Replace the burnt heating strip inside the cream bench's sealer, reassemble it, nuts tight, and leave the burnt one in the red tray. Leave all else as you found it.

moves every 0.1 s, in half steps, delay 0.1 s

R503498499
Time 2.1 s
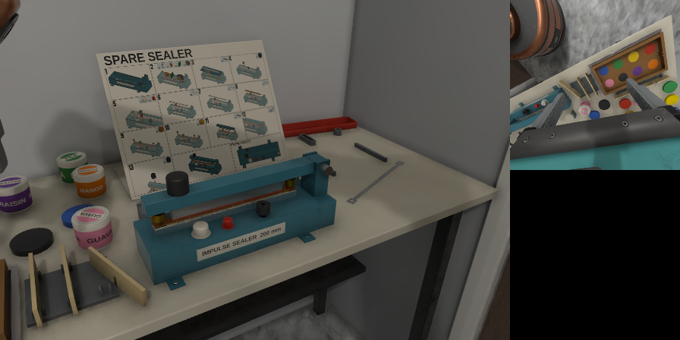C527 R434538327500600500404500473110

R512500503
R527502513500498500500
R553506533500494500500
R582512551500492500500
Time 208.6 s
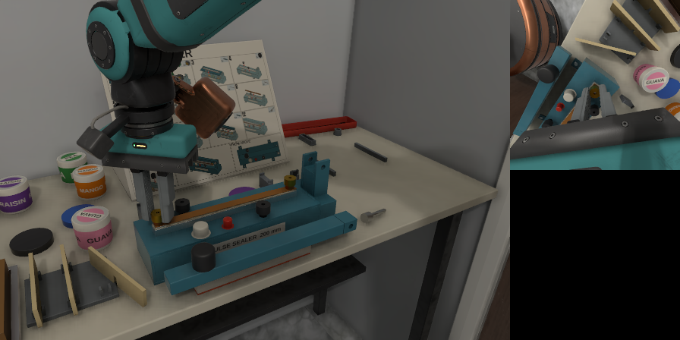C527 R472575368500600500404500529017

R501498498499592502500
R501498498500556500500
hold
hold
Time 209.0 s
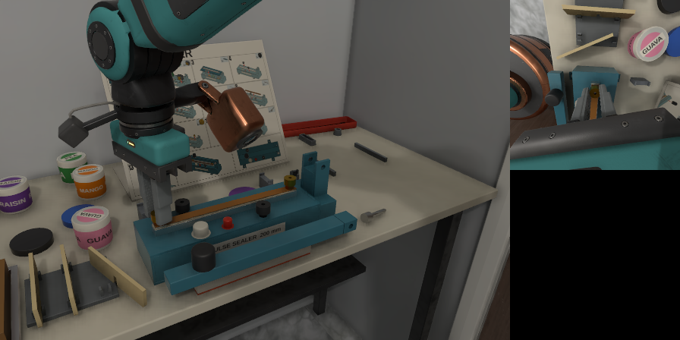C527 R472575368500600500430500572017

hold
hold
R501498498499510502500
R501498498499524502500
R501498498499562502500
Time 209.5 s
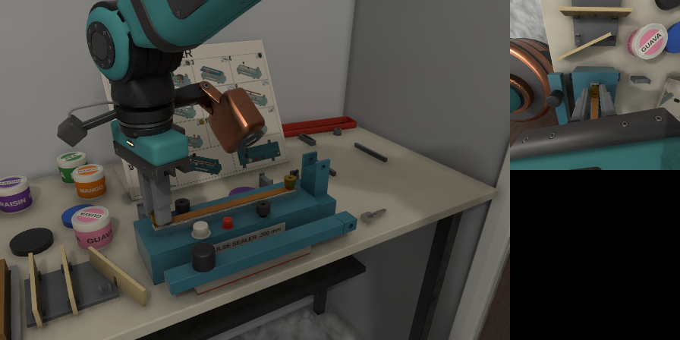C527 R472575368500600500433500574017

R501498498500594500500
R501498498500592500500
R501498498500564500500
R501498498499530502500
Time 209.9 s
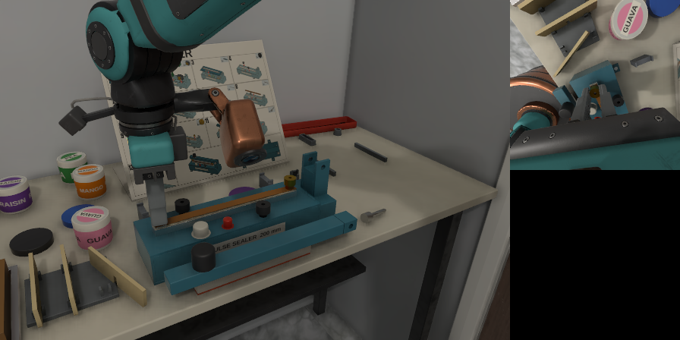C527 R472575368500600500473500596017

hold
hold
R501498498500504500500
hold
hold
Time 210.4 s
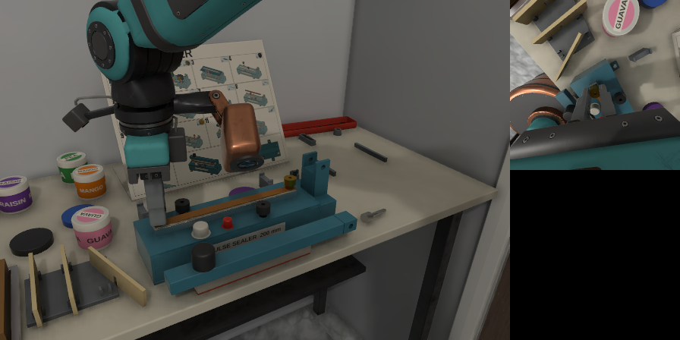C527 R472575368500600500480500598017

hold
R501498498500502500510
hold
hold
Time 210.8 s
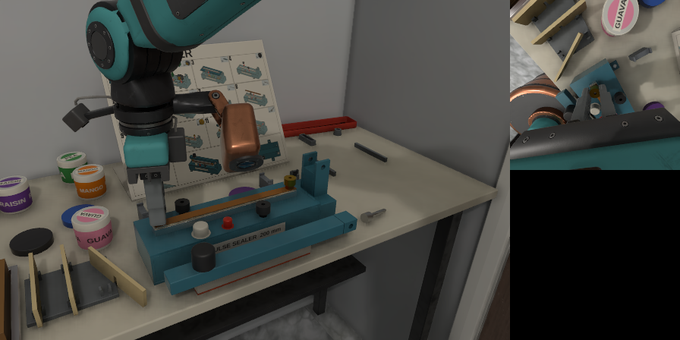C527 R472575367500600500481500598026

hold
R503494499
R503484499
R505474498499498502500
R524466492499492502500
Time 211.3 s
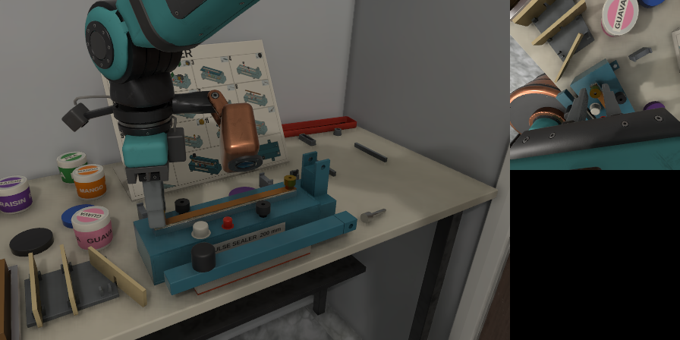C527 R472574367500600500481500598027

R548468483500484500500
R579476474500474500500
R599486466500468500520
R609494464500464500500
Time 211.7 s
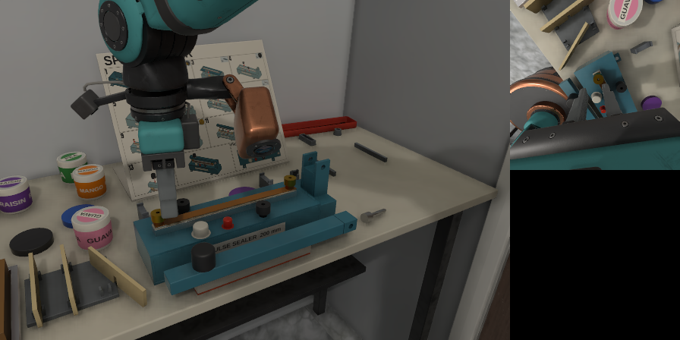C527 R478569365500600500474500597027

R603496466500466500500
R582498473500472500500
R558498482500482500500
R530498488501490498500
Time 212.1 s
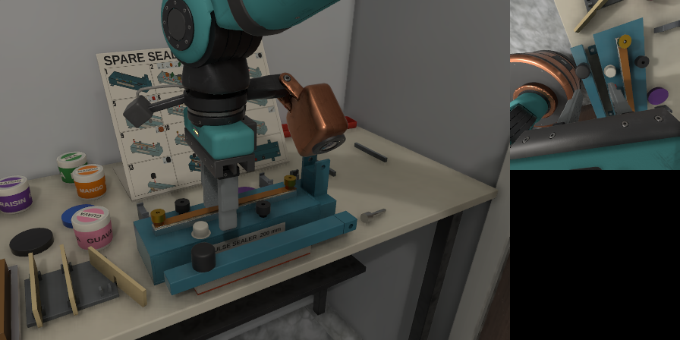C527 R496569360499600500455500589047

hold
R504498497
hold
hold
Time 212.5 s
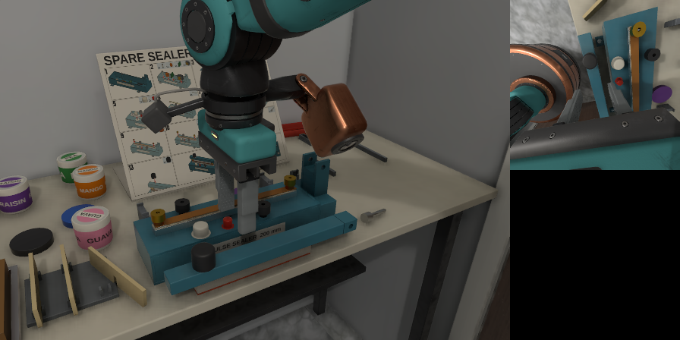C527 R499569359500600500451500587047

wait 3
R513512506
R525532512
R542558523
R549574526
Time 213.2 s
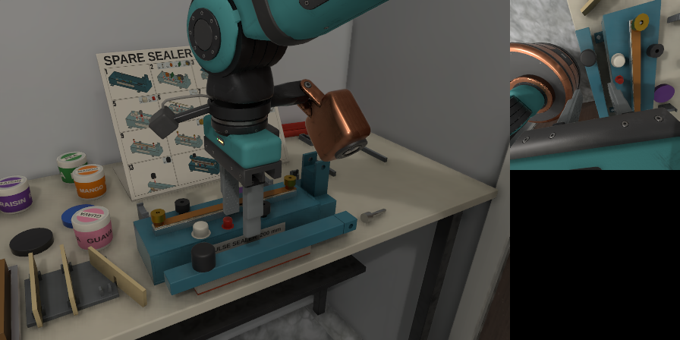C527 R502572360500600500451500587047

R543576521
R527566513
R512542503
R504522500
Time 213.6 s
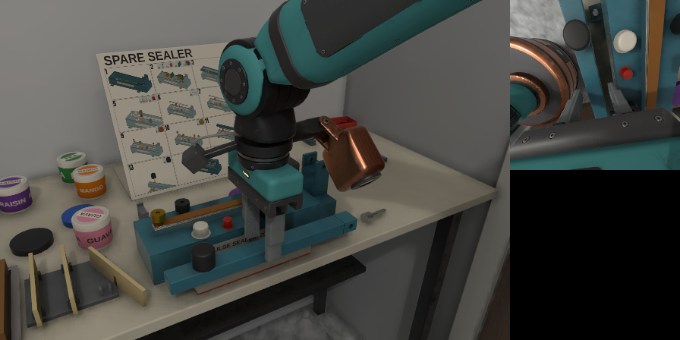C527 R508584364500600500451500587047

R501506498
hold
hold
R501498498500500500460
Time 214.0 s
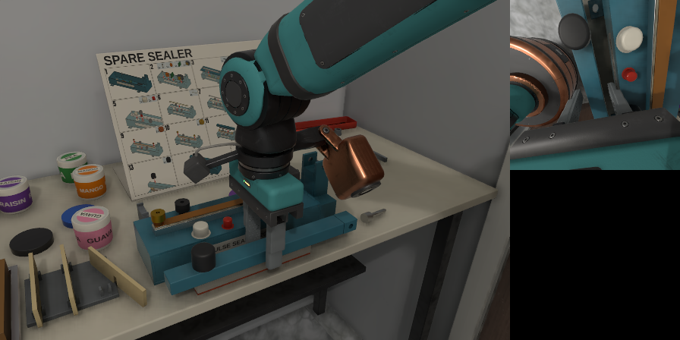C527 R508586364500600500451500587047

R501498498500500500460
R501498498500500500467
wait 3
R500486500
R501472498
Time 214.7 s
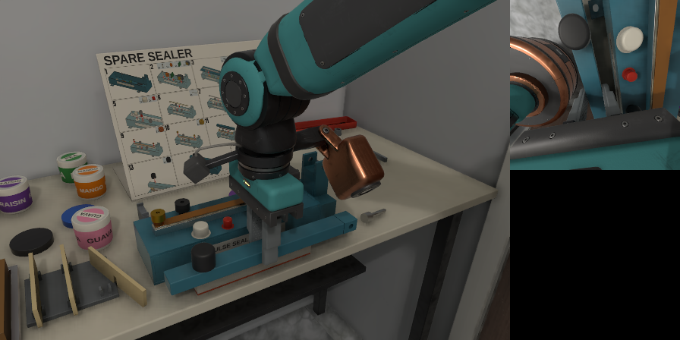C527 R508586364500600500451500587026

R503452499
R503436499
R503424499
R500422500
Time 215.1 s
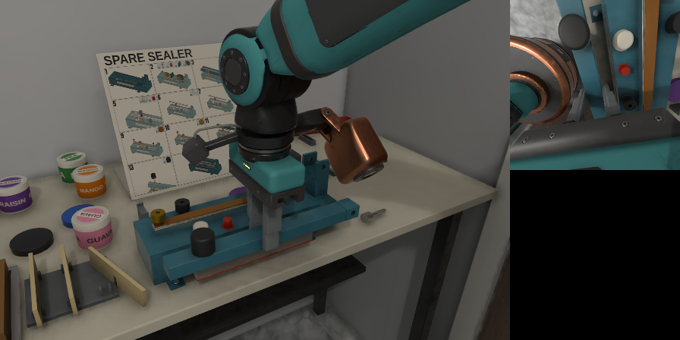C527 R508579364500600500451500587026

R500422500
R499426502
R489436519
R477452542
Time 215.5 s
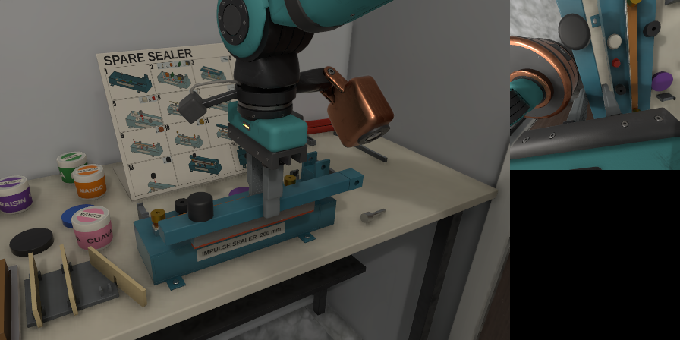C527 R508566364500600500451500587026

R461470570
R453484586
R456500581
R465510563
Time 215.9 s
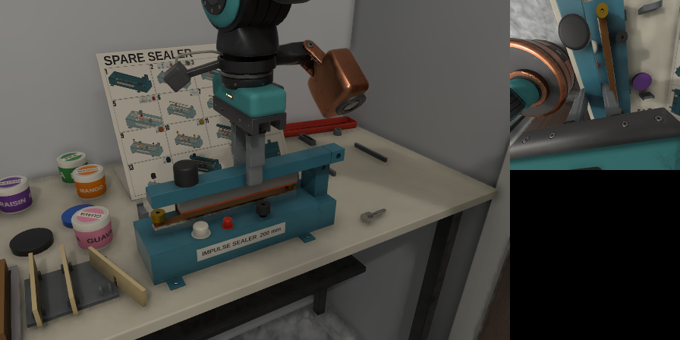C527 R502562376500600499451501587026

R481516535
R493512514
R499510502
R501506498
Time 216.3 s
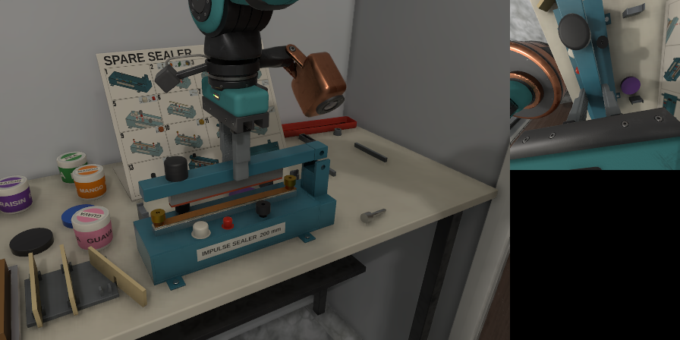C527 R498565382500600500451500587026

hold
hold
hold
R503502499
R503510499
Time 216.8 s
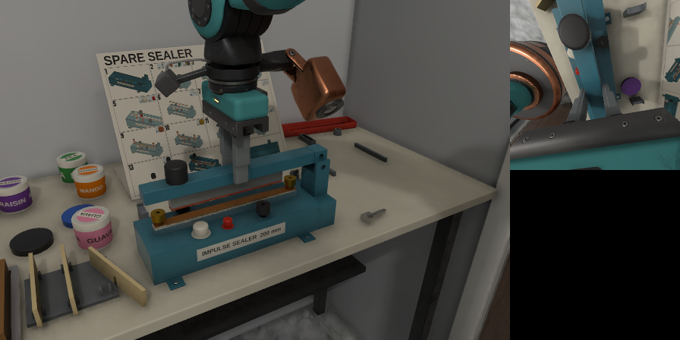C527 R498566382500600500451500587026

R501516498
R501516498
R501512498
R502508501
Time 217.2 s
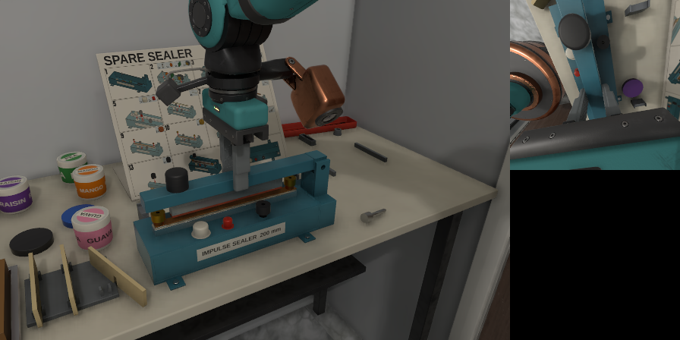C527 R498569382500600500451500587026

hold
R501500498502500501515
R501500498
hold
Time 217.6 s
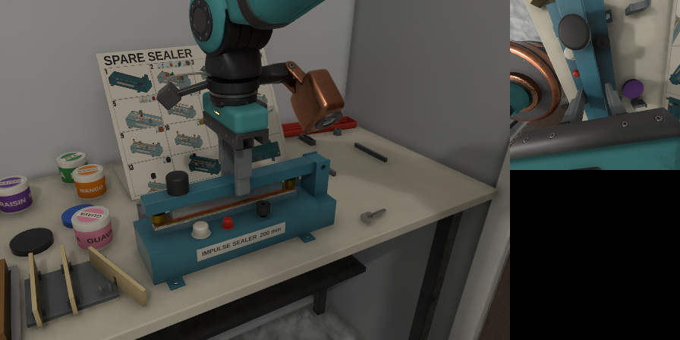C527 R498570382500600500451500587041

hold
hold
hold
R503478499
R507458499
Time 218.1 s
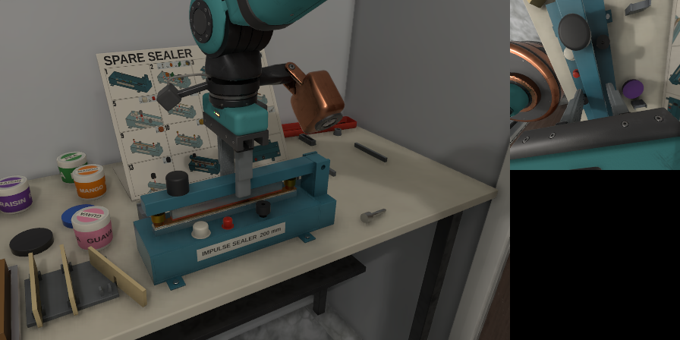C527 R498570382500600501451500587041

R534450499500498500500
R567458499500496500500
R606474501500494500500
R631486501500492500500
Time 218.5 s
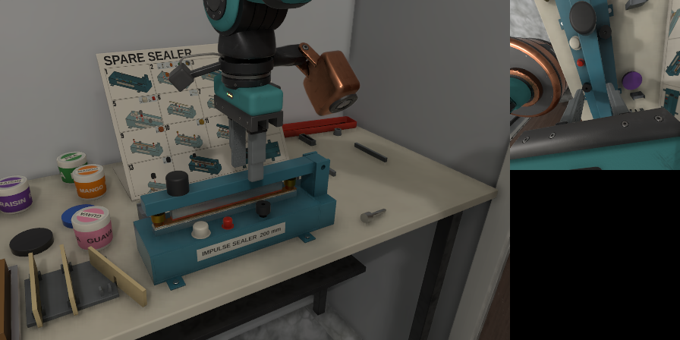C527 R504563382500600500450500587041

R646494502500490500500
R649502504500490500500
R643518516500488500500
R634540530501488498500
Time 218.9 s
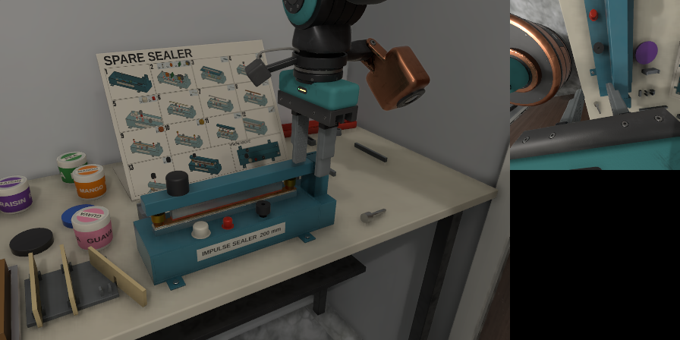C527 R528563383499600500445499584041

R620562545499486497500
R605572553501488498500
R581564548501490498500
R557548534501492498500
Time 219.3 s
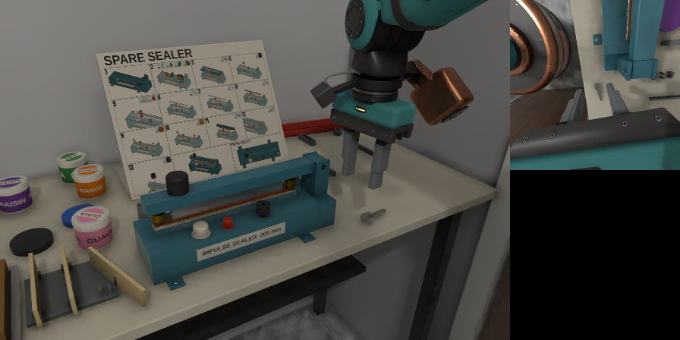C527 R548573391499600499439500579041

R531524519
R514510507
hold
hold
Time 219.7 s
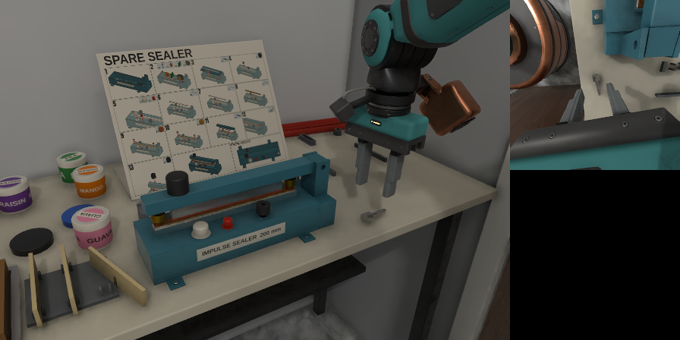C527 R554577394499600500437500578041

hold
hold
hold
R498498499
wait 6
R495510496498500504490
R492526494495502506500
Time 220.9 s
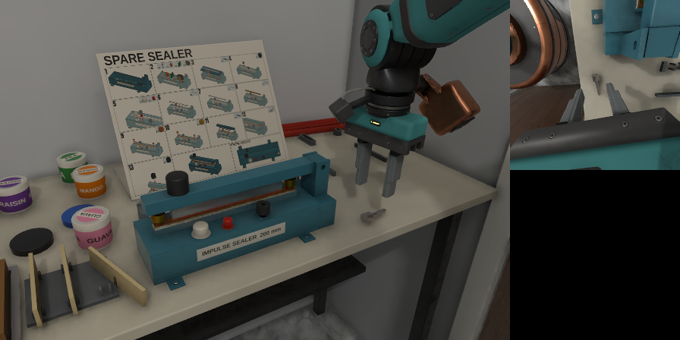C527 R553577394499600500437500578041

R486548491490502511500
R486560489489502514500
R489560490
R494550495
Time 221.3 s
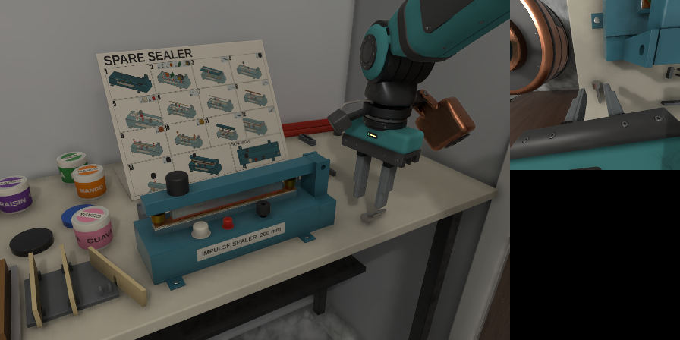C527 R552584393494600495438500578031

R499532497499500502500
R501520498
hold
hold
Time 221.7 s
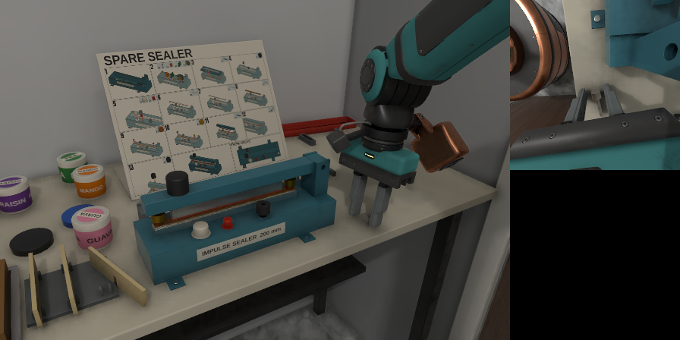C527 R551591393491599493438500578031

hold
R500498500500500500469
hold
hold
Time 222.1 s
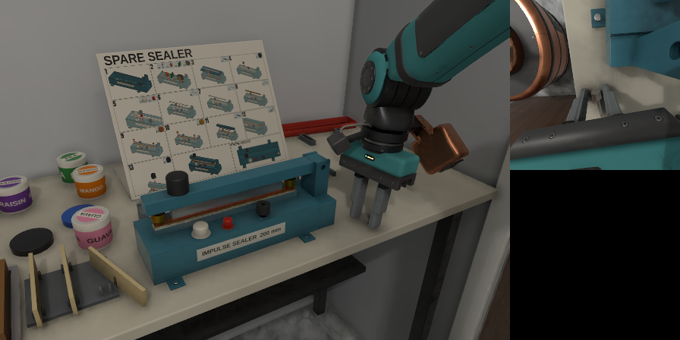C527 R551592393491599493438500578017

R499498497
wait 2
R501482498
R501464498500498500500
R501442494503490499500
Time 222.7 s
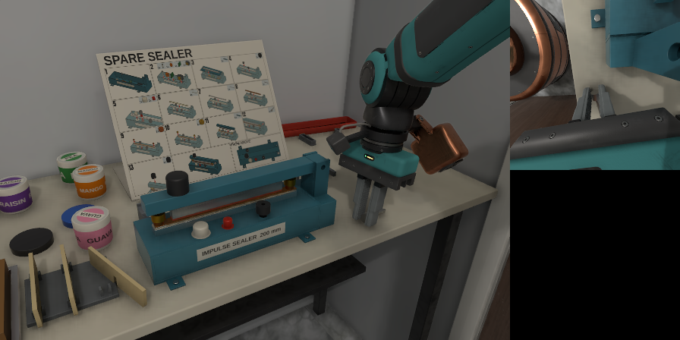C527 R551592393491599493438500578015

R500430487504476497500
R498426477510446494500
R495428469513416491500
R489440463515394492500
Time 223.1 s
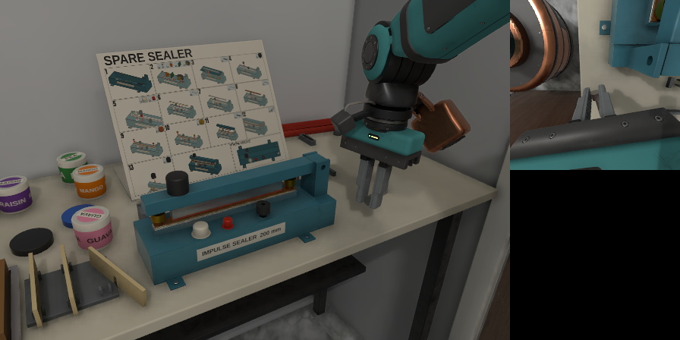C527 R551581391494600494428499570015

R479452461510386494500
R469466463506384496500
R463476466503384499500
R464482474502392501500
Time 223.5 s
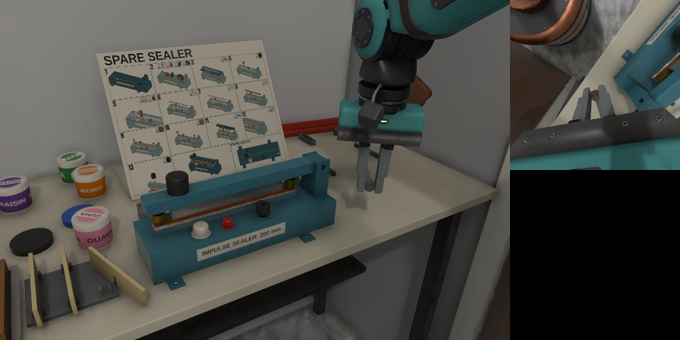C527 R548572385500600500401500512015

R468488480499404502500
R474490490499436502500
R477492498499466502500
R480494508
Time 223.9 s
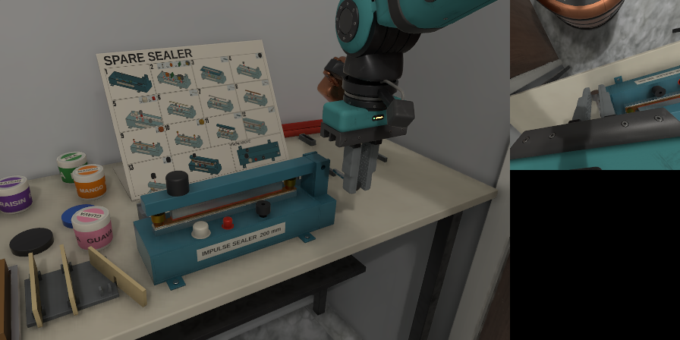C527 R542570381500600500410500455015

R482496518
R485498522
R488498521
R491498514
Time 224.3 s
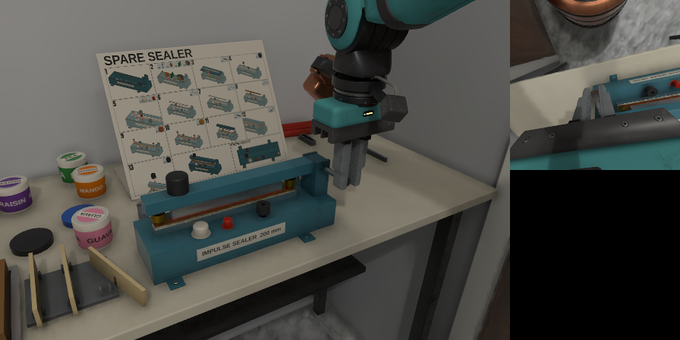C527 R539570383500600500413500452015

R494498508
hold
hold
R500498500
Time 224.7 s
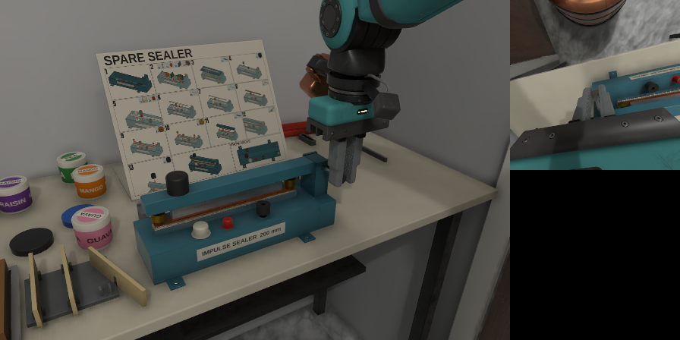C527 R538570385500600500412500452015

R499498502
R496498507
R491498514
R488498521
R483498525
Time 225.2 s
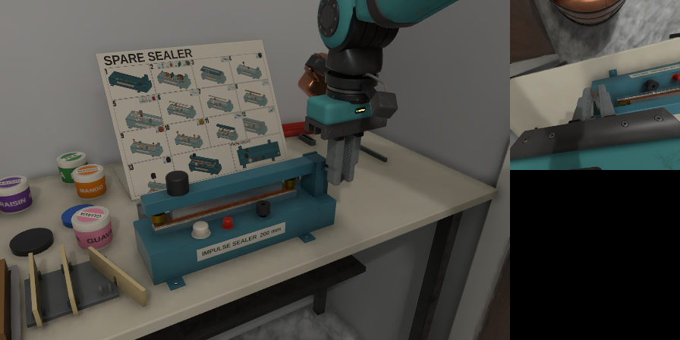C527 R537570387500600500412500452015

R484498528
R485498526
R488498521
R490498515
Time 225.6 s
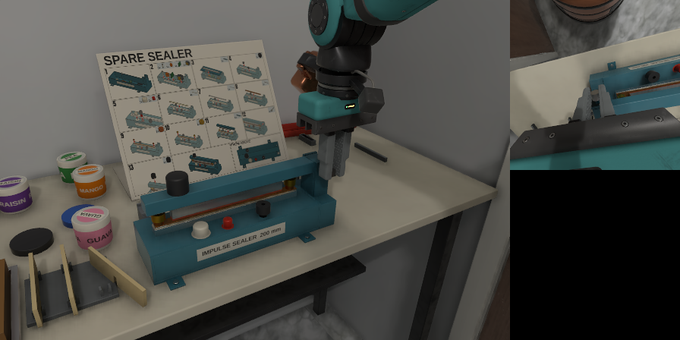C527 R535570391500600500413500452015

R493498510
R494498508
hold
hold
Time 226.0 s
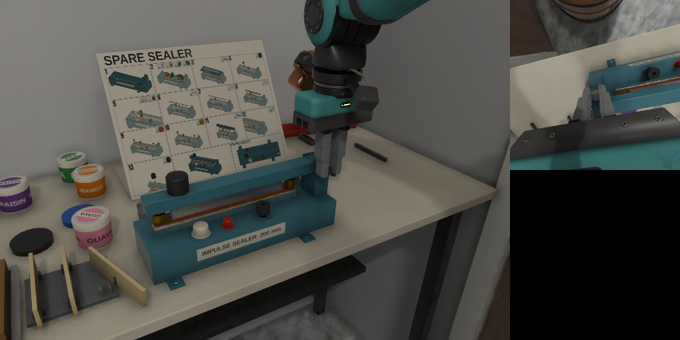C527 R534570393500600499412500452015

R499498502
R501498498
hold
hold
R501498498502500501516
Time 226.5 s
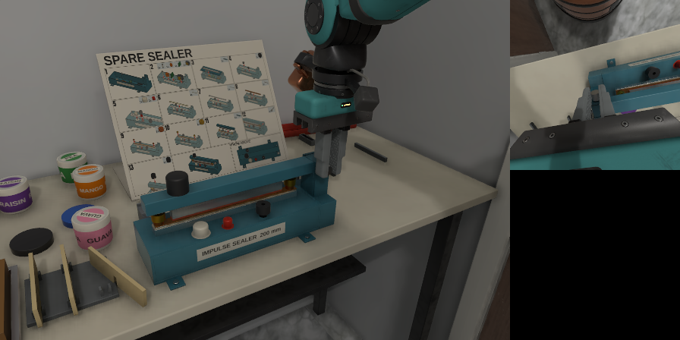C527 R534570393500600500413500452015

hold
hold
R501498498500500500500
R501494498
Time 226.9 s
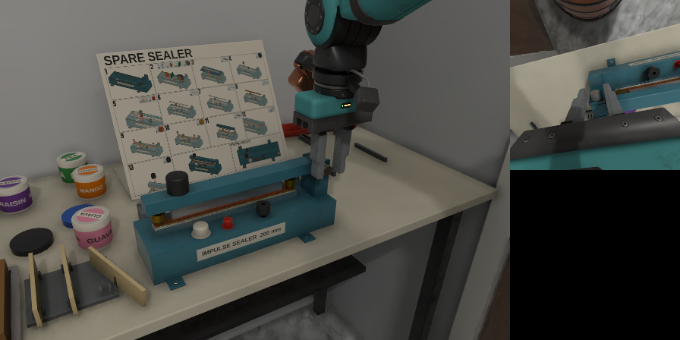C527 R534570393500600500413500451031

R501478498
R502456496
R497438492
R494432486
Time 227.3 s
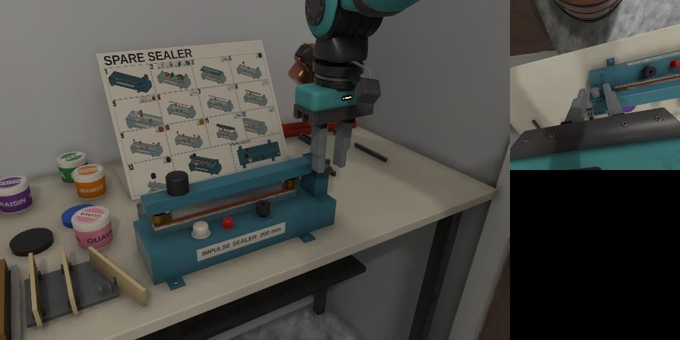C527 R534566392500600500413500451031

R489428477
R487426472
R488436474
R492454480
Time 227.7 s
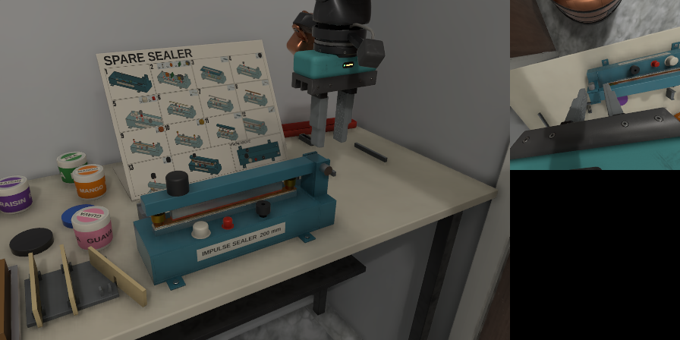C527 R532554389500600500413500451031

R496476489
hold
hold
hold
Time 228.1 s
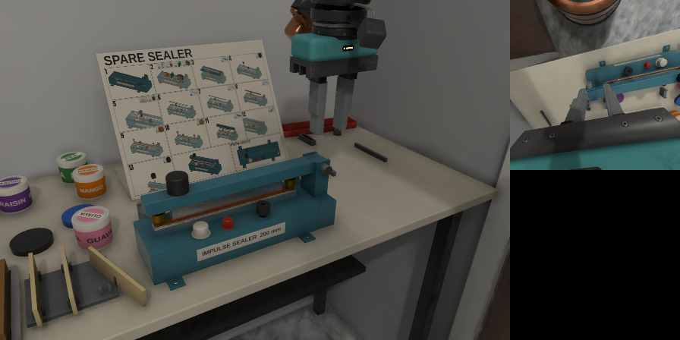C527 R531549387500600500413500451031

hold
hold
hold
hold
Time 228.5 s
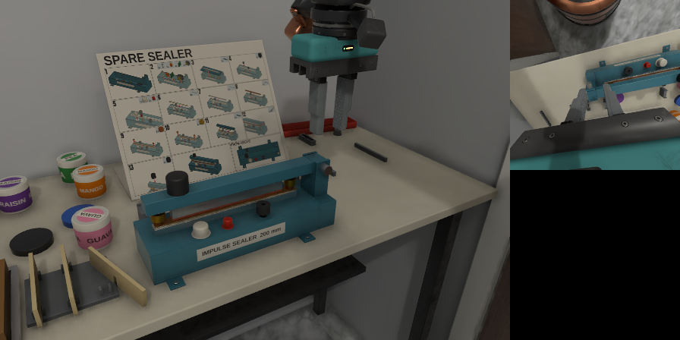C527 R531550387500600500413500451031

hold
hold
hold
hold
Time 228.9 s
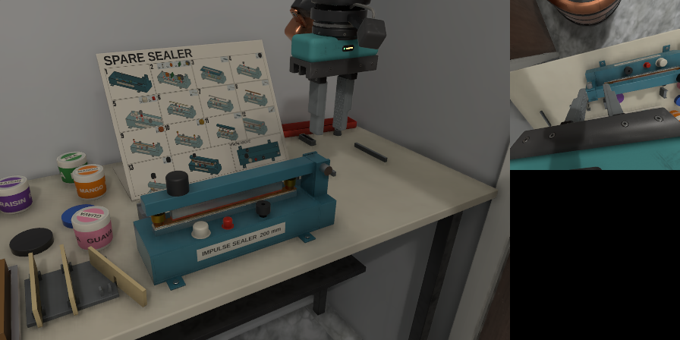C527 R531550387500600500413500451031

done
